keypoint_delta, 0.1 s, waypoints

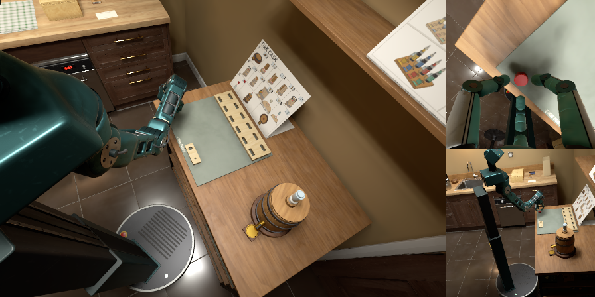R -160 872 695, 0 100 0, 71 0 -71, 44, tips 0 -30 152, 26 15 153, -26 15 153. Base. Camera 925, 10 86 49, 99 -12 0

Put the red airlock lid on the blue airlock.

R501517499502500497496500503t500501501i500500499m500500500 B500500500
